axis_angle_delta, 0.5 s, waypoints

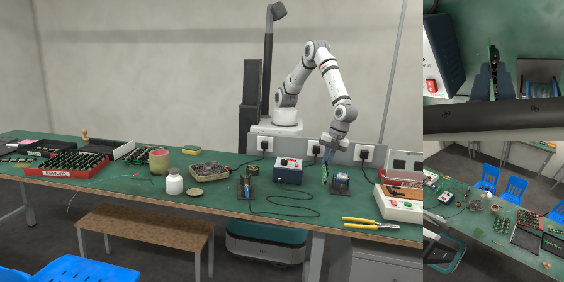R 263 -524 95, -24 0 -97, 97 -3 -24, 8. Base. Camera 120 -1837 569, -26 92 -30, 96 27 0

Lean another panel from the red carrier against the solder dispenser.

position: 1.2 0.1 -1.7; rotation: 0.02 1.00 0.00 19.4; gripper: 0.0
base: 0.0 0.0 0.0
